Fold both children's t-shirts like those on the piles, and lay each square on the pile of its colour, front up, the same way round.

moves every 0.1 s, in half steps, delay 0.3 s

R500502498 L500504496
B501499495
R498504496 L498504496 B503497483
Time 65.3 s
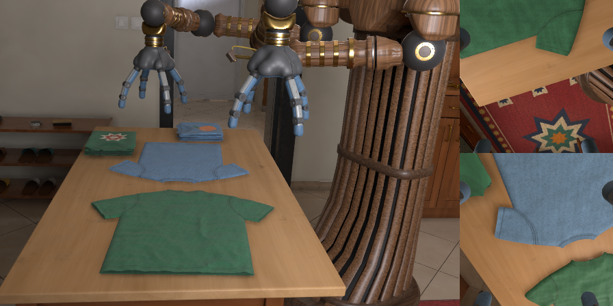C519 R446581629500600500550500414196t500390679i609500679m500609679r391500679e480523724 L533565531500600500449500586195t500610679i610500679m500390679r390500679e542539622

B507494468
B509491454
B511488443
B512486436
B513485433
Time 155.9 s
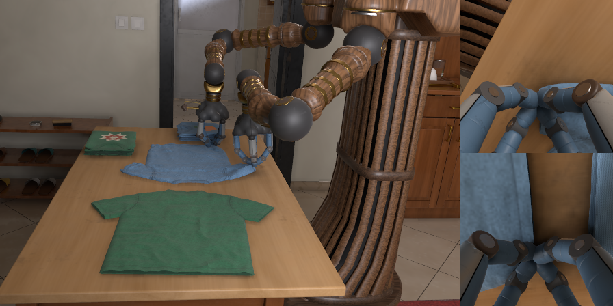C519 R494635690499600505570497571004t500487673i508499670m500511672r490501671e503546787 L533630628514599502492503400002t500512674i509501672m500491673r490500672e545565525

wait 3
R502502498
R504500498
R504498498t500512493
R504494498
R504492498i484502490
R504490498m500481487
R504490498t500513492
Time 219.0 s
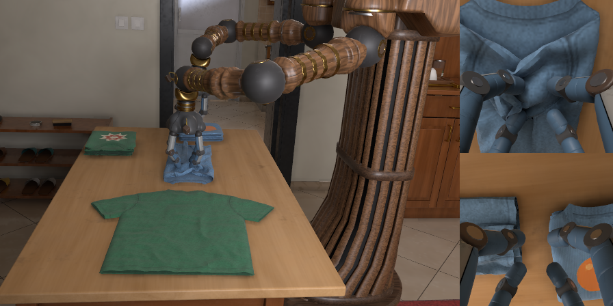C519 R472613696486599499569511571045t500468679i532500679m500533679r468500679e507535796 L474630622500600500436500423044t500532679i532500679m500468679r467500679e528545533

hold
hold
L502490500t500501500i501500500m500499500r499500500
L502478500
L502472502
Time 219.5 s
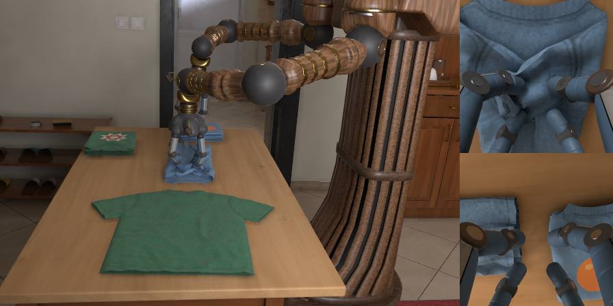C519 R472613696486599499569511571045t500468679i532500679m500533679r468500679e507535796 L475631622500600500436500423044t500532679i532500679m500468679r467500679e528546533

L500470504i501500500
L495466508
L493466509e480472518
L491468513
L486470517
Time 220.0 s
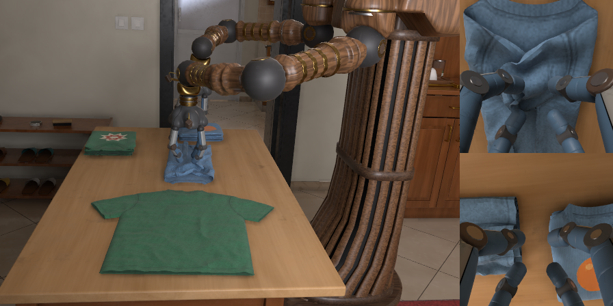C519 R472613696486599499569511571045t500468679i532500679m500533679r468500679e507535796 L475624623500600500436500423046t500533679i533500679m500467679r467500679e528543533

L484474519
L482476520
L480480522
L480484522498500500500
L482488520
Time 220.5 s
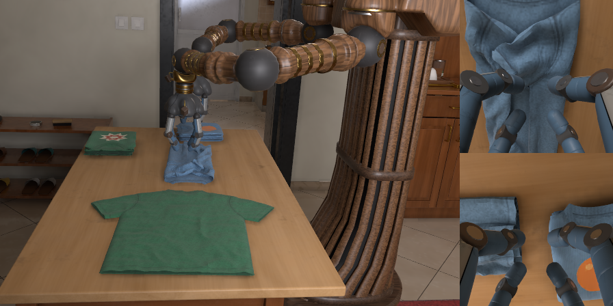C519 R472613696486599499569511571045t500468679i532500679m500533679r468500679e507534796 L471616628500600500436500423046t500533679i533500679m500467679r467500679e524538536

L484490519
L493494509
hold
L502502498
hold
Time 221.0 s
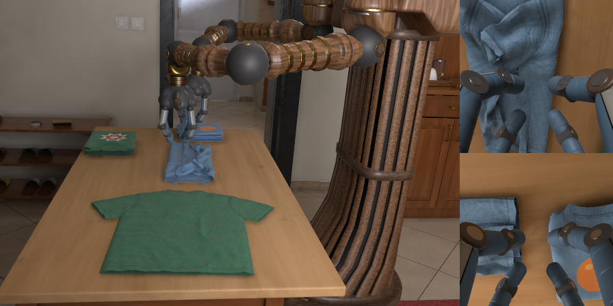C519 R472613696486599499569511571045t500468679i532500679m500533679r468500679e507534796 L465611634501600499436500423046t500533679i533500679m500467679r467500679e518535543

R504500498500502500500t500498500i501500500m500501500r498500500 L502502500t500501500m500499500
R514500503498508500500 L501500512e489490515
R524500506498514500500t500499500 L500500526e482492526
R529500509500518498500i501500500 L497500534e479494530
R531500509500520498500 L497502536
R534500507498522498500 L497502538502502500500
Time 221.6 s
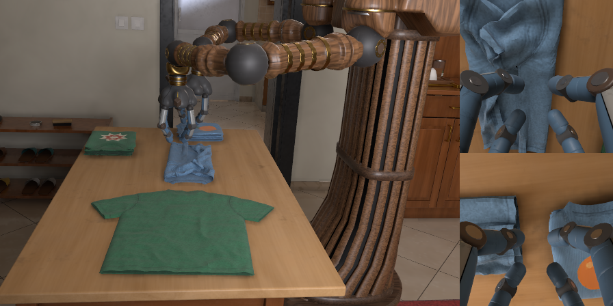C519 R473612697486599499571511569047t500466679i533500679m500533679r467500679e508535797 L465611635500600500436500423047t500534679i533500679m500467679r467500679e517535544

R534500505498526498500 L496500540
R534502503498526498500 L498502542
R534502503498528498500 L498504544500502502500
R534500501498530498500 L498506544e476492548
R534502499498530496500 L498506544
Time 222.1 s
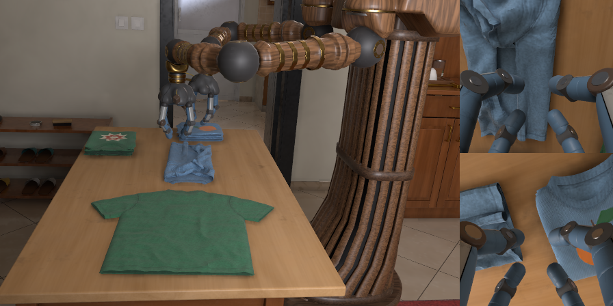C519 R481612699487599500584511553048t500466679i534500679m500533679r466500679e510537800 L463611646501600500436501424048t500534679i533500679m500466679r467500679e512535553

R532504497498530496500 L498506542
R531504495498532496500 L498508542502502500500
R529502493498534498500 L498508540
R527504490500534498500 L499508538
R525506488498534496500e497508492 L499510536
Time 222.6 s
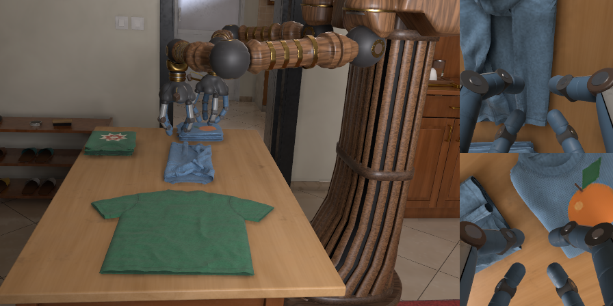C519 R490613700490599501596509527048t500466679i534500679m500533679r466500679e512541801 L462613658500600500435500424048t500534679i533500679m500466679r467500679e507536563

R523506486498534496500 L499512536500502502500
R520506484498534496500 L499514534e486496543
R518506483498534498500 L499516532500502500500
R516506483498534498500 L500516526
R514508481498534496500 L502516522502502500500
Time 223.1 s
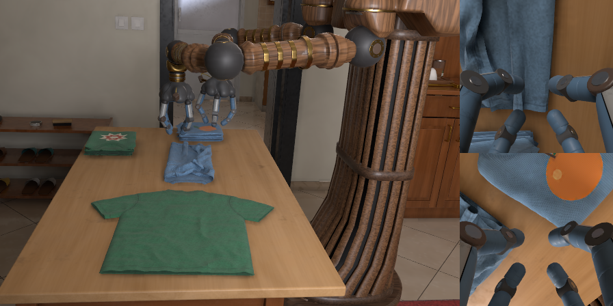C519 R497614698494600502600507493048t500466679i534500679m500533679r466500679e510545798 L461615670500600500434500425048t500534679i533500679m500466679r467500679e503538573

R512508481498532496500 L500518520
R510510481498532498500 L500518518
R508510483498532498500 L501518516500502502500
R506510482498530498500 L501520514
R506508482498526498500 L503520512
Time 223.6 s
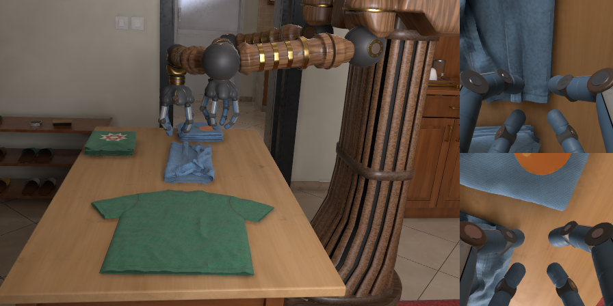C519 R501615693498600502592503461048t500466679i534500679m500533679r466500679e509551794 L460620677501600500433501426048t500534679i533500679m500466679r467500679e501540581

R503508484498522498500 L501520508
R503510484498514500500 L501518506
R501510484 L502518504
R501508486 L502518502
R501508488 L502516500e497498514
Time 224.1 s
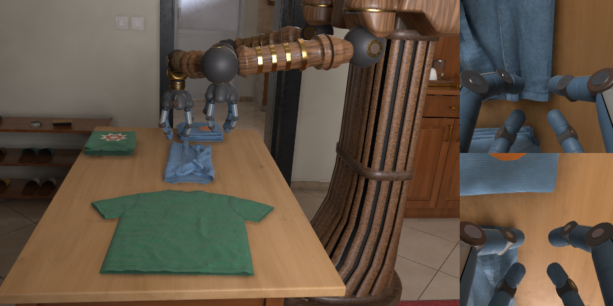C519 R502618689500600500578500438048t500466679i534500679m500533679r466500679e508556791 L460625681500600500432500427048t500534679i533500679m500466679r467500679e501543585

R501508490 L502516500
R501506492 L502512500
R501504494 L504508498
hold
hold
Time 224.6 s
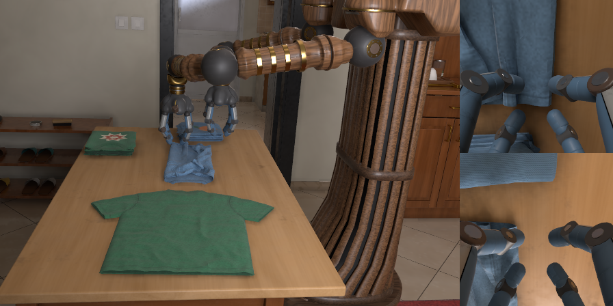C519 R502620686500600500577500436048t500466679i534500679m500533679r466500679e506558788 L460629683500600500432500427048t500534679i533500679m500466679r467500679e500545587

hold
L502506496i501500500r499500500
L502510496
L504512496
L504510496
L502506496
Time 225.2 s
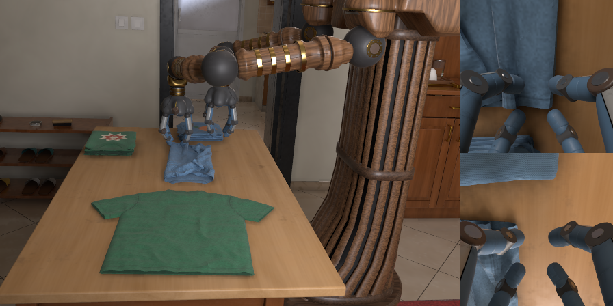C519 R502620685500600500577500436048t500466679i534500679m500533679r466500679e506559787 L460631682500600500432500427048t500534679i533500679m500466679r466500679e501546586

hold
hold
L502500498
hold
hold
L502498498
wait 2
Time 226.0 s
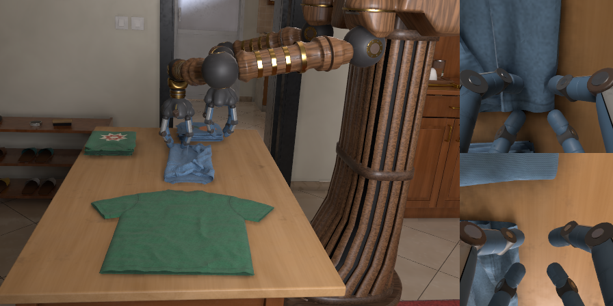C519 R502620685500600500577500436048t500466679i534500679m500533679r466500679e506559787 L461633682500600500432500427048t500534679i534500679m500466679r466500679e501547586

hold
L502504498
L502506498
L502506498
L502506500
L502508500
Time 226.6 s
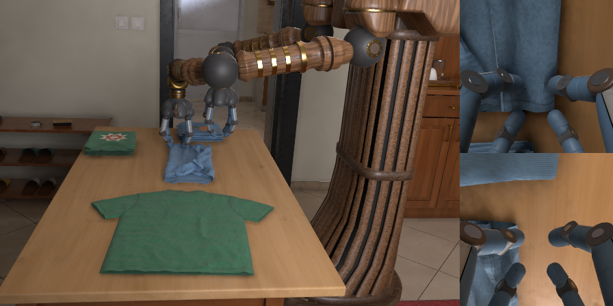C519 R502620685500600500577500436048t500466679i534500679m500533679r466500679e506559787 L461633682500600500432500427048t500534679i534500679m500466679r466500679e501547586

L502506498
Lm500499500
hold
Lt500498500i498500500m500503499r503500499
Lt500494498i492500497m500510497r510500497
L504506496t500488494i482500492m500519491r519500491
Lt500481490i473500486m500527485r527500485
